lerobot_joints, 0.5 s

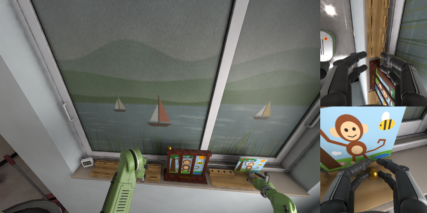R joints 31 21 29 27 62 -35 35, 726 -470 938, 87 -5 -50, -6 -100 0, 11, tips 19 -12 147, 18 14 147, -18 17 148, -18 -18 148. L joints 2 -52 89 89 132 125 -36, 451 228 1110, 41 9 -91, 89 19 42, 31, tips 19 24 147, 18 -24 147, -18 -24 146, -18 24 147. Torso joints 824. Base. Camera 121 25 1701, 86 25 -45, 28 -96 0
{"right_j1.pos": 31.2, "right_j2.pos": 21.2, "right_j3.pos": 28.5, "right_j4.pos": 26.5, "right_j5.pos": 62.4, "right_j6.pos": -35.1, "right_j7.pos": 34.9, "right_grip.pos": 8, "right_thumb_x.pos": 18.6, "right_thumb_y.pos": -12.2, "right_thumb_z.pos": 147.0, "right_index_x.pos": 18.4, "right_index_y.pos": 14.4, "right_index_z.pos": 146.8, "right_middle_x.pos": -18.4, "right_middle_y.pos": 17.3, "right_middle_z.pos": 147.7, "right_ring_x.pos": -18.4, "right_ring_y.pos": -18.4, "right_ring_z.pos": 147.5, "left_j1.pos": 2.1, "left_j2.pos": -52.4, "left_j3.pos": 88.6, "left_j4.pos": 88.8, "left_j5.pos": 132.1, "left_j6.pos": 125.0, "left_j7.pos": -35.7, "left_grip.pos": 25, "left_thumb_x.pos": 18.7, "left_thumb_y.pos": 23.5, "left_thumb_z.pos": 146.7, "left_index_x.pos": 18.4, "left_index_y.pos": -23.9, "left_index_z.pos": 146.8, "left_middle_x.pos": -18.4, "left_middle_y.pos": -23.5, "left_middle_z.pos": 146.4, "left_ring_x.pos": -18.4, "left_ring_y.pos": 23.7, "left_ring_z.pos": 146.7, "t1.pos": 823.7, "forward.pos": 0.0, "left.pos": 0.0, "turn_left.pos": 0.0}

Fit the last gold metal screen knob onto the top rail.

{"right_j1.pos": 31.2, "right_j2.pos": 21.2, "right_j3.pos": 28.5, "right_j4.pos": 26.5, "right_j5.pos": 62.4, "right_j6.pos": -35.1, "right_j7.pos": 34.9, "right_grip.pos": 0, "right_thumb_x.pos": 18.6, "right_thumb_y.pos": -3.7, "right_thumb_z.pos": 145.5, "right_index_x.pos": 18.4, "right_index_y.pos": 3.8, "right_index_z.pos": 145.4, "right_middle_x.pos": -18.4, "right_middle_y.pos": 14.1, "right_middle_z.pos": 145.8, "right_ring_x.pos": -18.4, "right_ring_y.pos": -14.5, "right_ring_z.pos": 145.7, "left_j1.pos": 2.1, "left_j2.pos": -52.3, "left_j3.pos": 88.6, "left_j4.pos": 88.8, "left_j5.pos": 132.1, "left_j6.pos": 125.0, "left_j7.pos": -35.7, "left_grip.pos": 25, "left_thumb_x.pos": 18.7, "left_thumb_y.pos": 23.1, "left_thumb_z.pos": 146.7, "left_index_x.pos": 18.4, "left_index_y.pos": -23.9, "left_index_z.pos": 146.9, "left_middle_x.pos": -18.4, "left_middle_y.pos": -23.6, "left_middle_z.pos": 146.3, "left_ring_x.pos": -18.4, "left_ring_y.pos": 23.6, "left_ring_z.pos": 146.8, "t1.pos": 823.7, "forward.pos": -0.1, "left.pos": 0.0, "turn_left.pos": 0.0}
